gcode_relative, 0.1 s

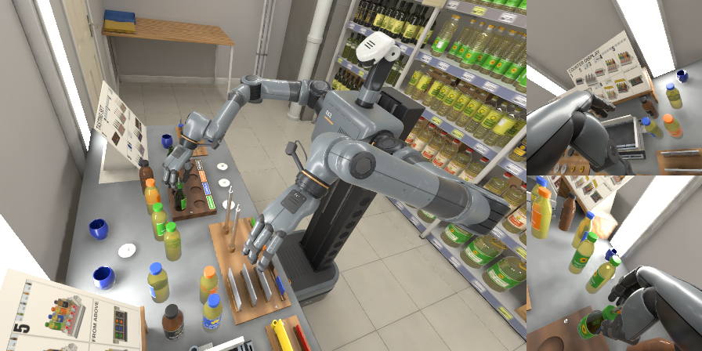R 692 -57 159, 0 2 -100, 83 55 1, 31, tips 17 23 123, 26 71 125, 6 71 125, -13 40 66. L 559 377 372, 0 0 -100, -91 -42 0, 96, tips 17 13 122, 29 -106 123, 6 -107 125, -18 -107 121. Base. Camera 763 644 815, -38 -67 -64, -92 36 17

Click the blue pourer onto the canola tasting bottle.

T1 G91 G1 X-1.3 Y-1.6 Z13.5 A0.0 B0.0 C0.0 S34.9
